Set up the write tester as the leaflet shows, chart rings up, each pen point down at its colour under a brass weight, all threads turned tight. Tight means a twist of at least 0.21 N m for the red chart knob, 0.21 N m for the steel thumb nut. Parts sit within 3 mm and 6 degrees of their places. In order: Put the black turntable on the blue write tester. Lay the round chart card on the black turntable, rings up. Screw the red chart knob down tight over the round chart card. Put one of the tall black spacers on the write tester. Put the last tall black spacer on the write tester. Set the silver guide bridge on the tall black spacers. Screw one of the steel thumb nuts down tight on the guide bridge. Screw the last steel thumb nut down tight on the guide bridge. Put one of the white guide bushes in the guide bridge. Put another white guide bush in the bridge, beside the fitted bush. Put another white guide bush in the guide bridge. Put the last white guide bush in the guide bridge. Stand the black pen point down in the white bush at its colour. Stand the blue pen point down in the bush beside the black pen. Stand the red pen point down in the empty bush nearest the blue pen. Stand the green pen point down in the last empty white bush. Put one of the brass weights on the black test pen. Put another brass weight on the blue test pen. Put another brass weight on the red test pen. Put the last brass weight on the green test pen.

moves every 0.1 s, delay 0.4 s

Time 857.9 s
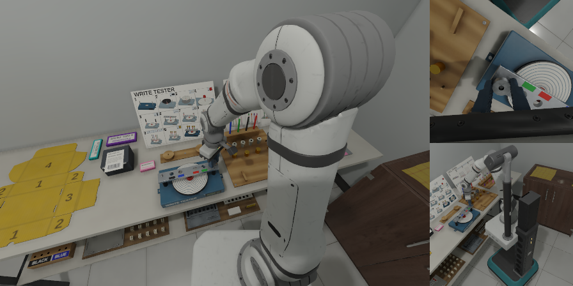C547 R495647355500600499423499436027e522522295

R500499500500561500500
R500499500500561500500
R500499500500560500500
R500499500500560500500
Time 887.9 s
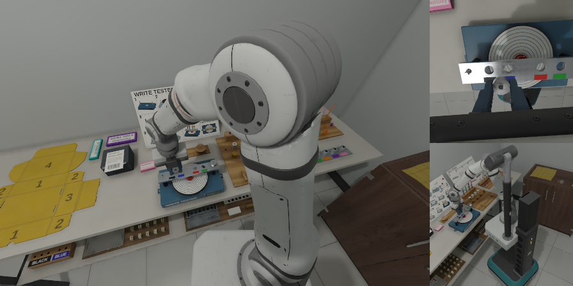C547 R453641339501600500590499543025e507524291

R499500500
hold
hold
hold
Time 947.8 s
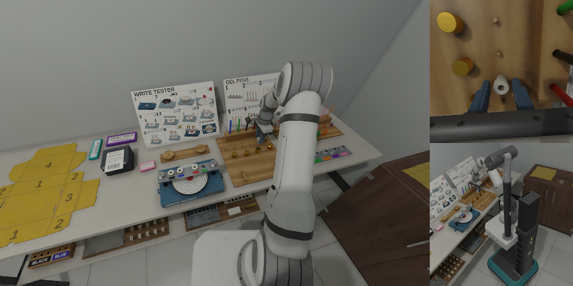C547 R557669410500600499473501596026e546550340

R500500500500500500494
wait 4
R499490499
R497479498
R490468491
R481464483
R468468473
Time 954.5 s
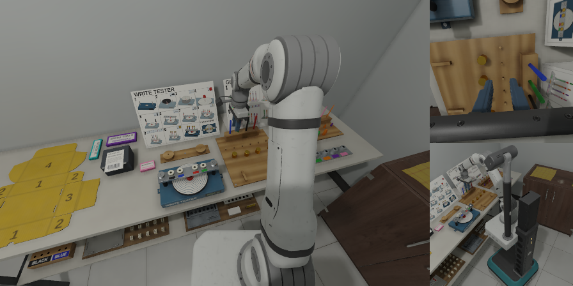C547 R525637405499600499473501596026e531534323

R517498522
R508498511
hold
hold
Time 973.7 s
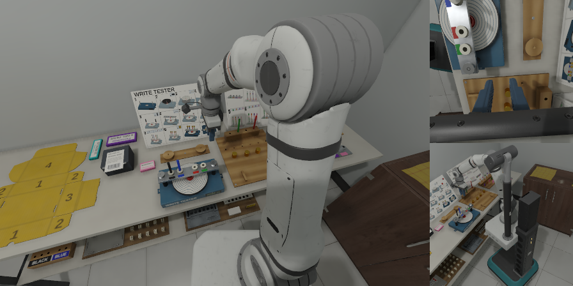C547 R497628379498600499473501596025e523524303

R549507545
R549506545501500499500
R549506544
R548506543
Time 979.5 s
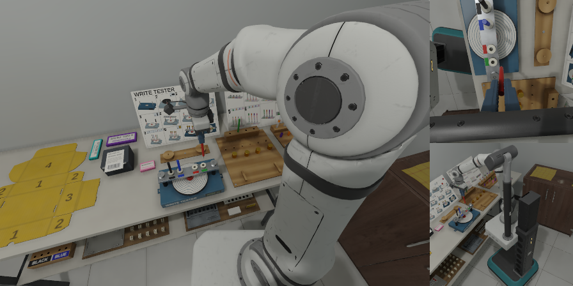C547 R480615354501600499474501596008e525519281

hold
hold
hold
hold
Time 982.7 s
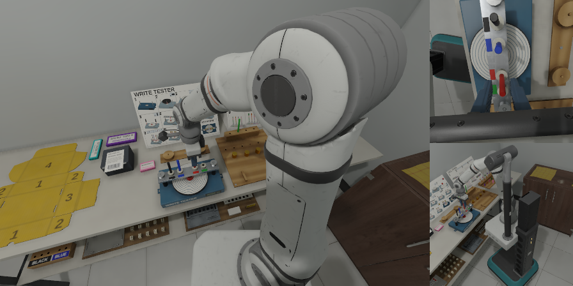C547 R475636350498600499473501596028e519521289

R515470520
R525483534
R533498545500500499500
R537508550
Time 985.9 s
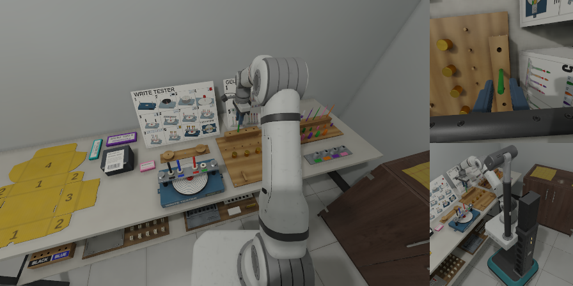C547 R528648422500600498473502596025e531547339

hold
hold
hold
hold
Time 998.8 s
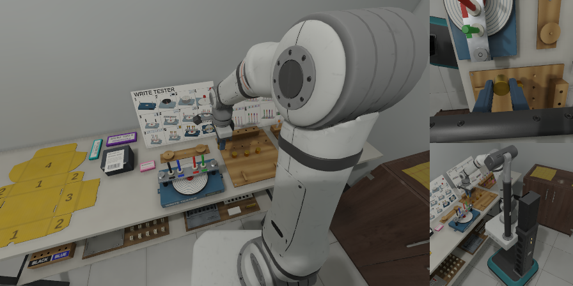C547 R497630365500600500474500596025e525520291

R445494474
R448497475
R459499481
R472500487
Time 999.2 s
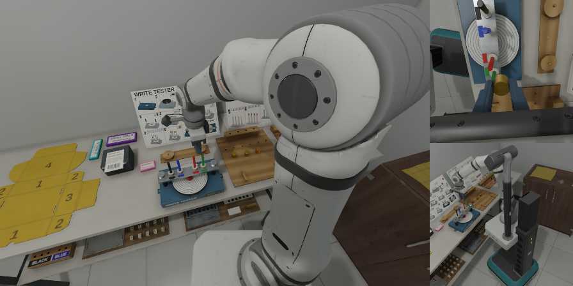C547 R474624354501600500473500596025e521520286

R486500494
hold
hold
hold
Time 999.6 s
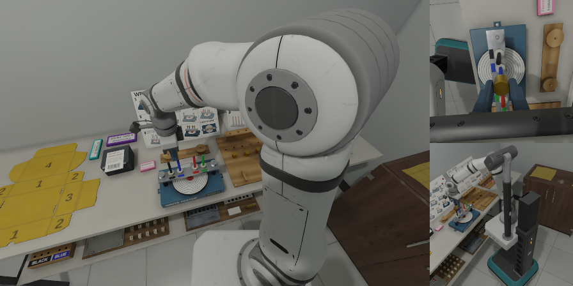C547 R457623345501600500473500596025e515521286

hold
hold
hold
R494502498
R488504497
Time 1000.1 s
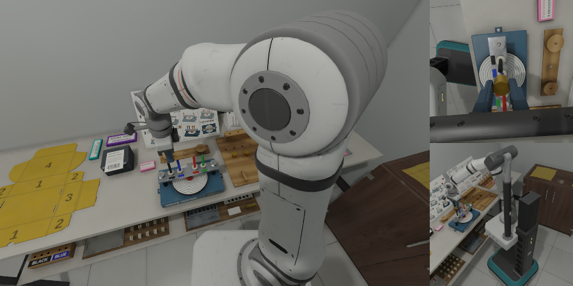C547 R456623345500600500473500596025e515521286

R490508497
R496511499
R499511499
R498510499
R498509498
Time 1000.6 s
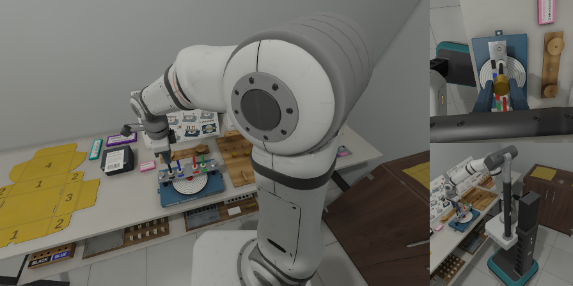C547 R453625344500600500473500596025e513522287

R499507498
R500504499
hold
R500500500
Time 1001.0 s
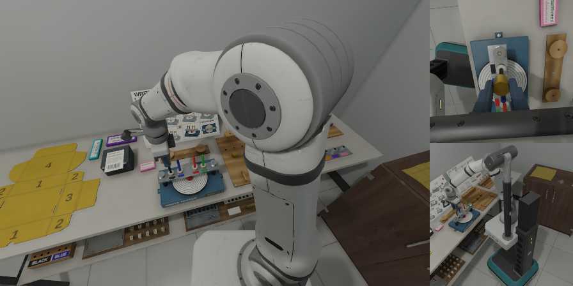C547 R452630343500600500473500596025e511522289

hold
R500500500499500500517
hold
R500499500500500500500
hold
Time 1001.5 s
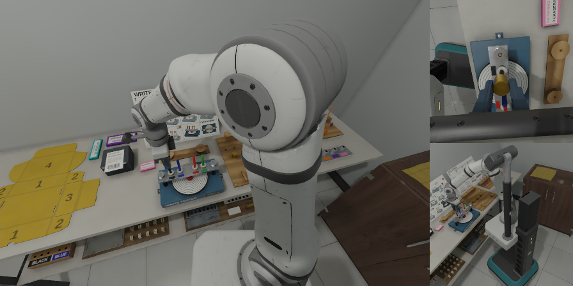C547 R452631343500600500473500596025e510523289

R500500500
hold
hold
hold
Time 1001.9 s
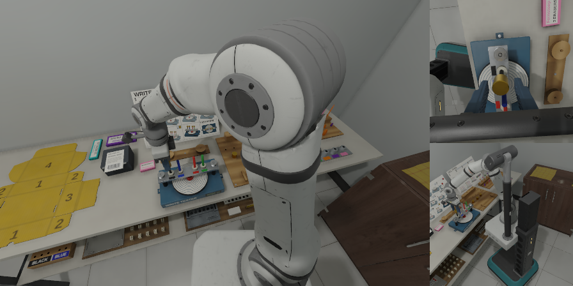C547 R452631343500600499473501596042e510523289

R500500499
R500501498500500500478
hold
hold
hold
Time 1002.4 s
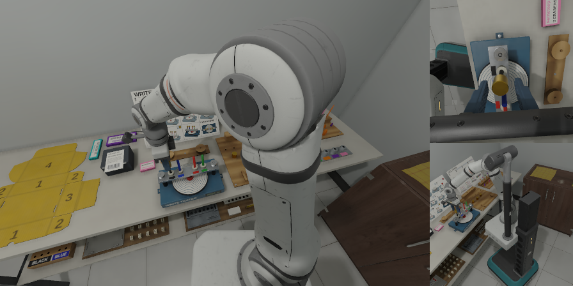C547 R452631343500600499473501596042e510523289

hold
hold
R500499500500500500492
hold
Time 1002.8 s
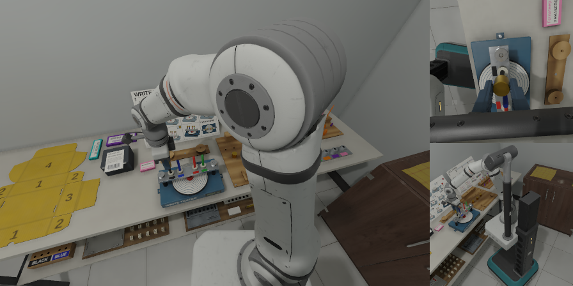C547 R452631343500600499473501596025e510523289

R500498501
R501498503
R501499505
R501500505
R501500503
R501499501
hold
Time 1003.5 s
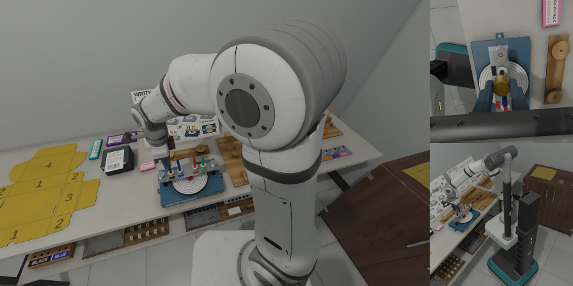C547 R452631344500600499473501596025e510523290

R500499499
R499499497
R499499496
R499500496
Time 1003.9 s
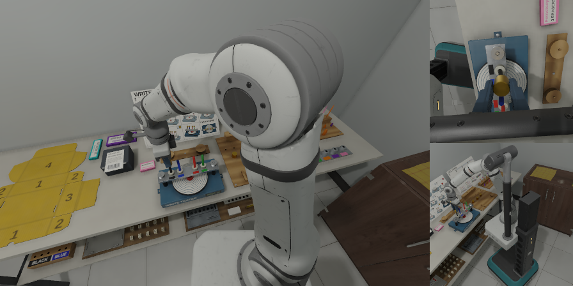C547 R452631345500600499473501596025e510523290

hold
R499500499
hold
R500500499
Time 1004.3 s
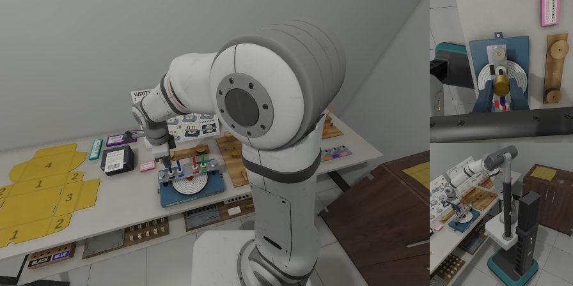C547 R452630344500600499473501596025e510523289

R500501499
hold
hold
hold
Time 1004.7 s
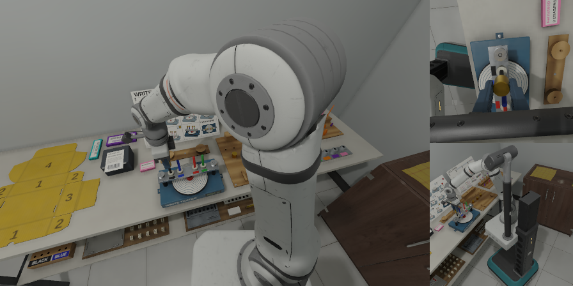C547 R452631343500600499473501596025e510523289

R500500500500500500517
hold
hold
hold
hold
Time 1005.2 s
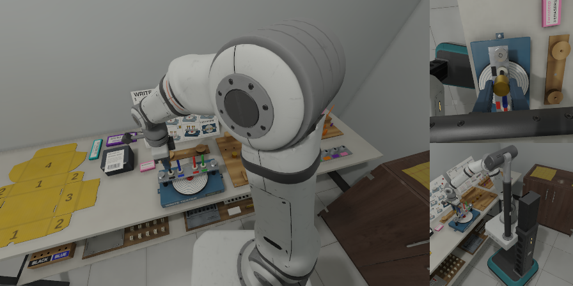C547 R452631343500600499473501596025e510523289

hold
hold
hold
R502490501
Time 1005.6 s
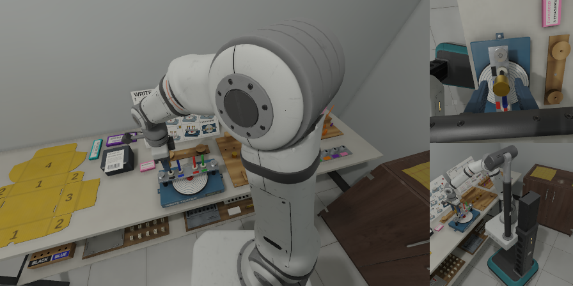C547 R452631343500600499473501596042e510523289

R506481503
R522480510
R539486519
R551494526
R555500528
R556505528
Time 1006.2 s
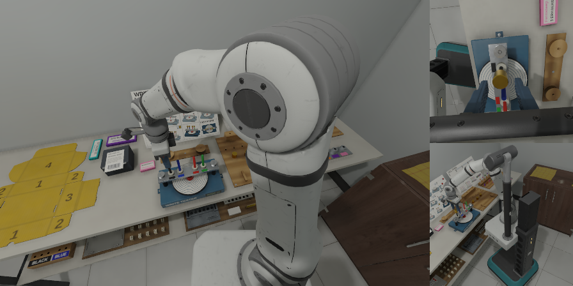C547 R455625345500600499473501596042e514521288

R557508527
R556513528
R555518527
R553524527
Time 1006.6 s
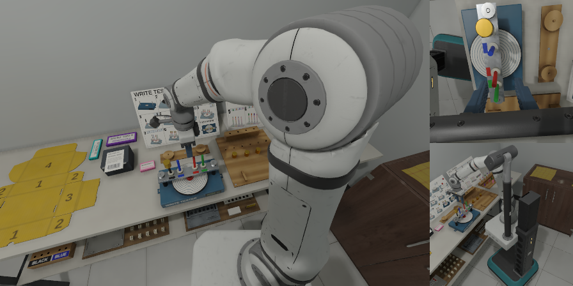C547 R477625356499600499473501596042e521520287

R552527526
R551529526500500499500
R550529526
R550529526
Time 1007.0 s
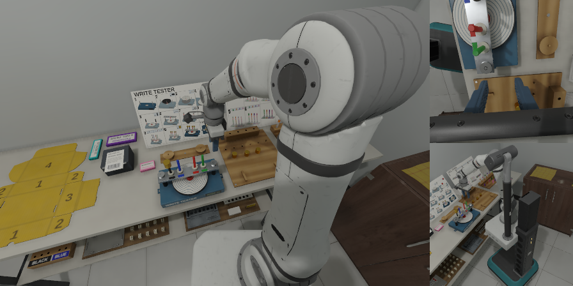C547 R500632367499600499473501596042e525521294

R551530526
R551530526
R551530526
R549529525
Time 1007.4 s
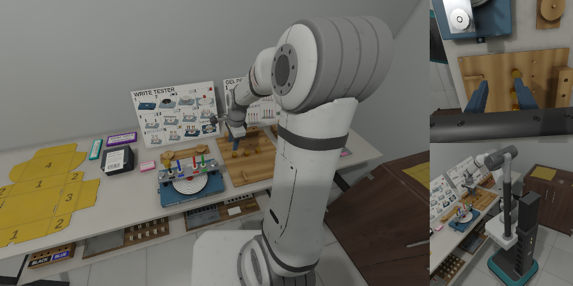C547 R521643378499600498474501596042e530525306

R546527523
R535521518
R524514512
R512506506
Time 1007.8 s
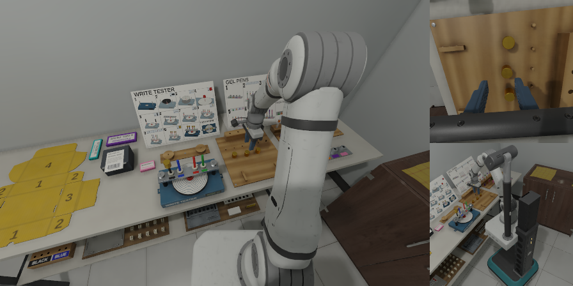C547 R542656388499600498474501596042e538533321

R504502502
hold
hold
R499506500
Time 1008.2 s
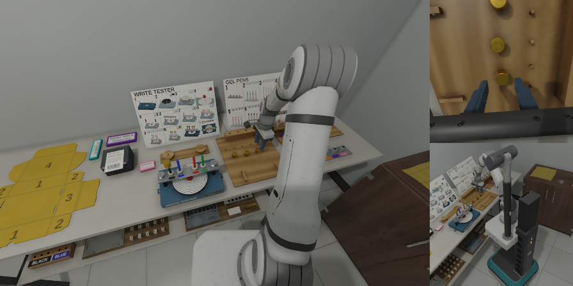C547 R553662394499600499474501596042e543538328

R499512500
R500517501
R500518500
R500517500
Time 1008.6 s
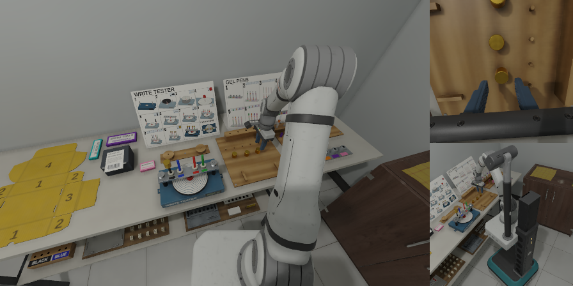C547 R553663394500600499474501596042e543539328

R500514500
R500508500
hold
hold
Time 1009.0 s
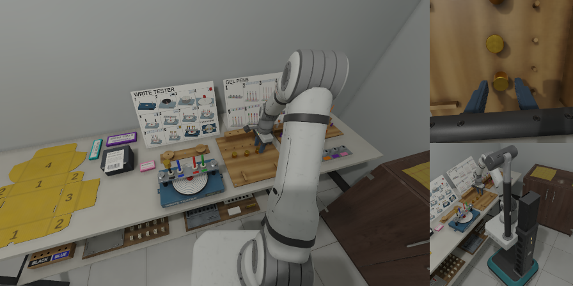C547 R553670394500600499474501596042e544542332

R500500499500500500478
R500500500
hold
hold
hold
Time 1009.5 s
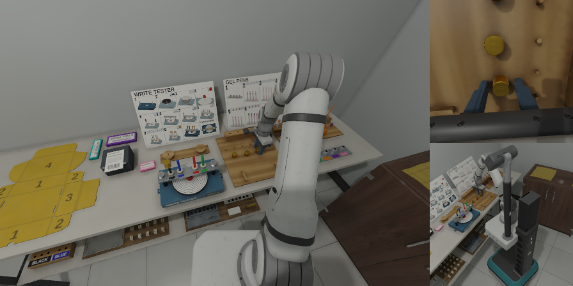C547 R553672394500600499474501596042e544543334

hold
R500500500500500500492
hold
hold
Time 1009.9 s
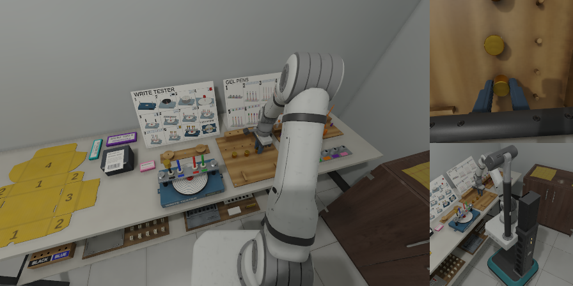C547 R553672394500600499474501596025e544543334

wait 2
R495492497
R489483494
R476474487
R463470480
R455468476
R452467474
R452466474
R452466474
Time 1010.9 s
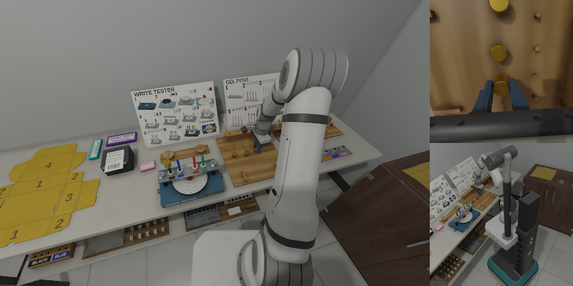C547 R546665390500600499474501596025e538536325

R452466474
R452466475
R452466475
R452466474
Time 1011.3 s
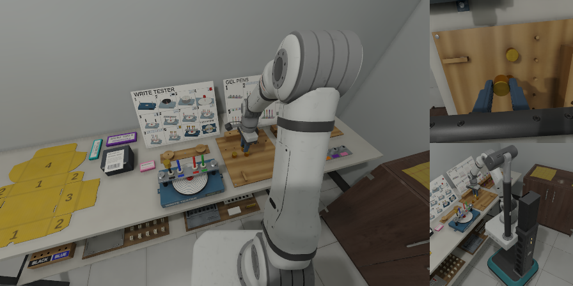C547 R526651380500600499474501596025e530527310

R451467474
R450470474
R448475473500500501500
R446480472
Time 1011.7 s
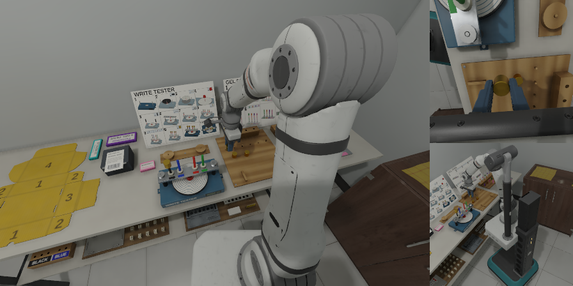C547 R506637369501600499473501596025e525522295

R446487472
R449493474
R460497480
R473499486
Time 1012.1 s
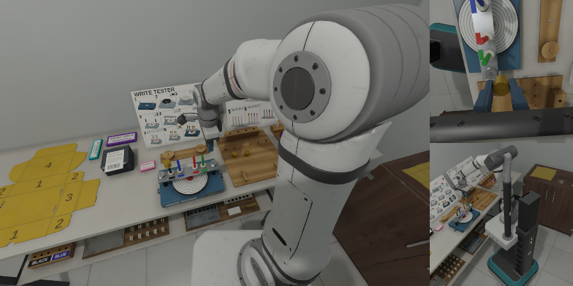C547 R485625358500600499473501596025e523520286

R486500493
hold
hold
hold
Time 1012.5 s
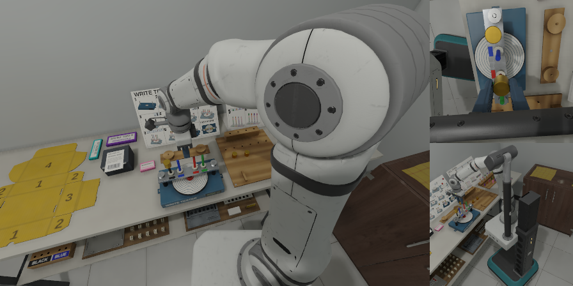C547 R467623348501600499473501596025e519520285

hold
hold
hold
R493502499
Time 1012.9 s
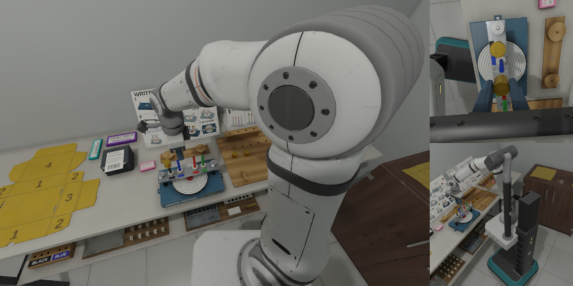C547 R464623347500600499473501596025e519520285

R488504498
R489508499
R495511499
R499512499
R499510498
R499509498
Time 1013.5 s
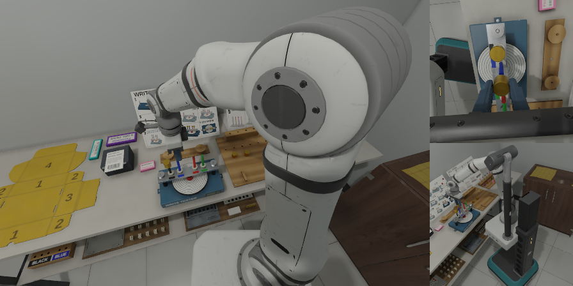C547 R461624347500600499473501596025e516521286

R499507498
R499504499
R500501499
hold
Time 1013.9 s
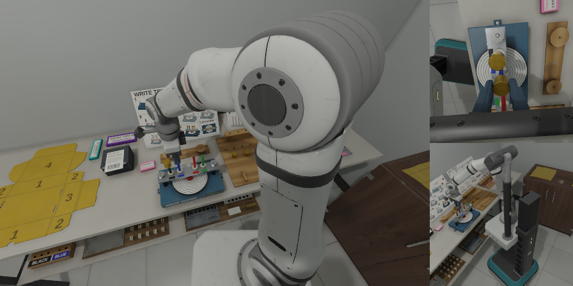C547 R460629346500600499474501596025e515521288

hold
R500500500500500499517
hold
hold
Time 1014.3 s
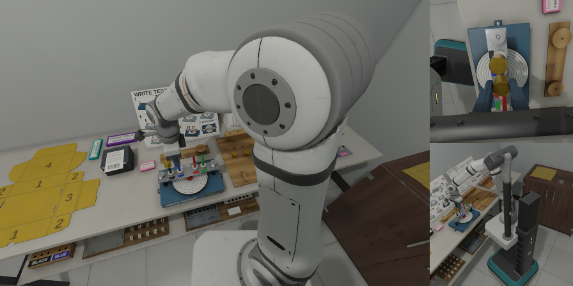C547 R460631346500600499474501596025e514521288

hold
hold
hold
R502490501
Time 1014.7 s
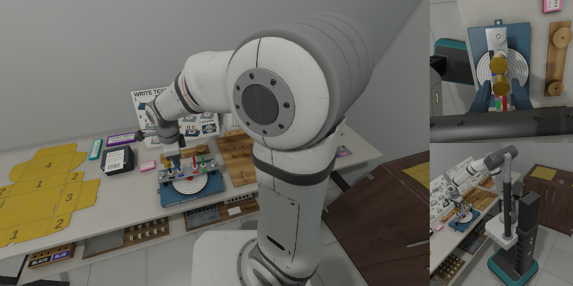C547 R460631346501600499473501596041e514522288

R506481504
R523480513
R541487522
R553497529
R556504531
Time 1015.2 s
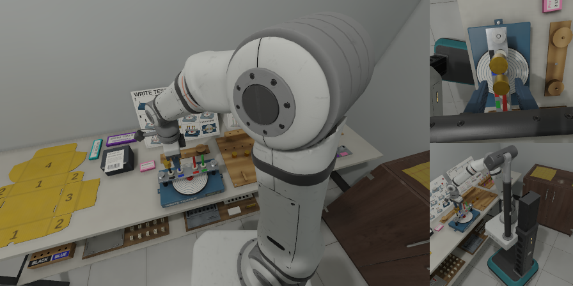C547 R461628346501600499473501596042e516521287

R555513531
R554520530
R552528529500499500500
R550533528
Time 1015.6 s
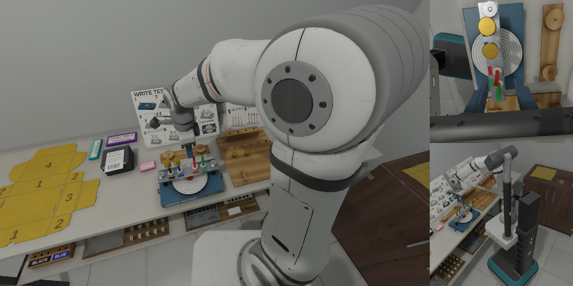C547 R478624356500600499473501596042e522520287

R548536527
R548537527
R548537527
R548537527
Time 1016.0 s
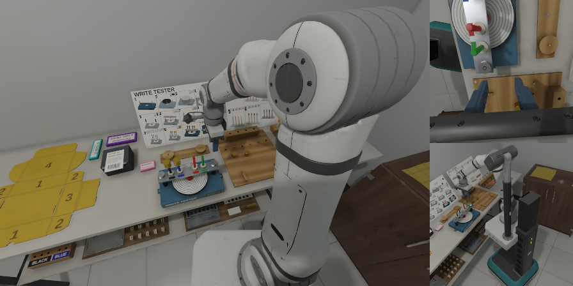C547 R500633368499600499473501596042e525522297

R546536527
R543534525
R534526519
R524518513
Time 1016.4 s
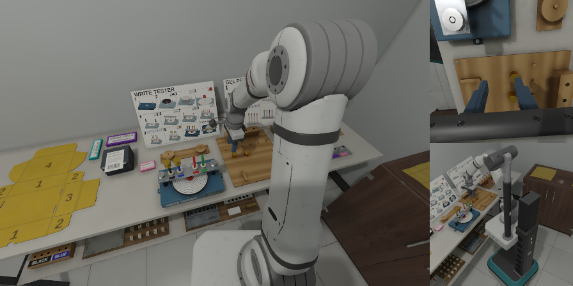C547 R520648379499600499473501596042e530528312

R512509506
hold
hold
hold
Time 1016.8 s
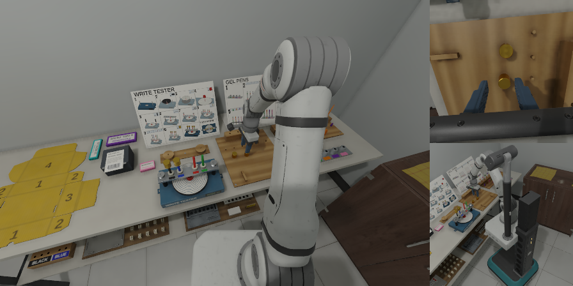C547 R536661388499600499473501596042e535535324

hold
R500506500
R500513500
R500517501500501500500
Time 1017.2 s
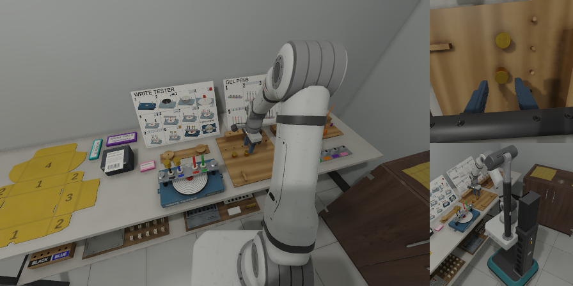C547 R538662389500600499473501596042e536535325

R500517501
R500516500
R500514500
R500508500
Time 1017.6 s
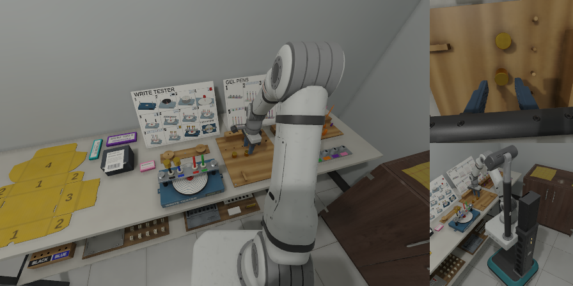C547 R538666389500600499473501596042e536537328

hold
hold
R500500499500500500478
R500500500
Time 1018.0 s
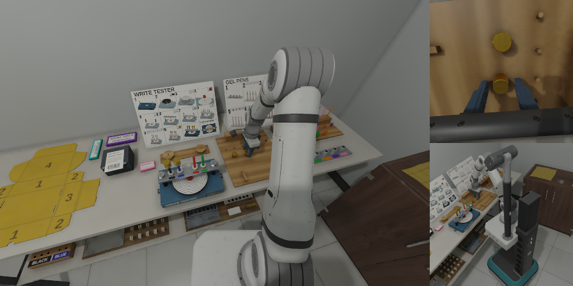C547 R538672389500600499474501596042e536540331

hold
hold
hold
hold
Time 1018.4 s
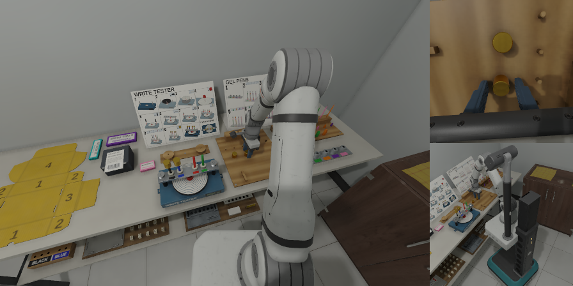C547 R538672389500600499474501596040e536540331

hold
R500500500500500500492
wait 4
R496491497
R490482494
R478472486
R468466478
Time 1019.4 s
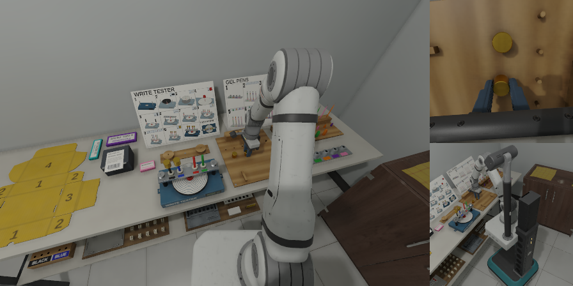C547 R538672389500600499474501596025e536540331

R461462474
R459461473
R458460473
R458460473
